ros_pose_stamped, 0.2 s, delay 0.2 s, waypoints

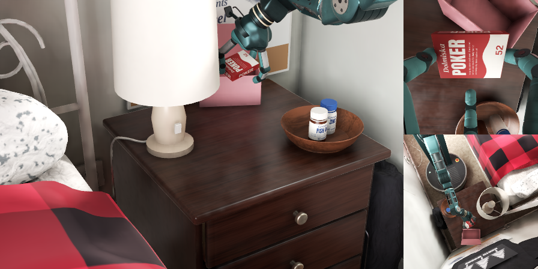R 706 -13 661, 35 -7 -93, -34 -94 -5, 89, tips 0 -59 153, 50 29 152, -36 21 152. Camera -506 783 1248, 77 -42 -47, -49 -87 -2
pose: {position: {x: 0.7055, y: -0.0132, z: 0.6610}, orientation: {x: 0.968, y: -0.174, z: 0.182, w: 0.006}}
gripper: {position: 0.0894}
thumb: {thumb_x: 0.0000, thumb_y: -0.0592, thumb_z: 0.1525}
index: {index_x: 0.0500, index_y: 0.0289, index_z: 0.1525}
middle: {middle_x: -0.0365, middle_y: 0.0211, middle_z: 0.1517}

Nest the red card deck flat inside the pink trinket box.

pose: {position: {x: 0.7342, y: 0.0000, z: 0.6619}, orientation: {x: 0.888, y: -0.418, z: 0.194, w: -0.002}}
gripper: {position: 0.0752}
thumb: {thumb_x: 0.0000, thumb_y: -0.0483, thumb_z: 0.1525}
index: {index_x: 0.0380, index_y: 0.0179, index_z: 0.1514}
middle: {middle_x: -0.0370, middle_y: 0.0211, middle_z: 0.1519}
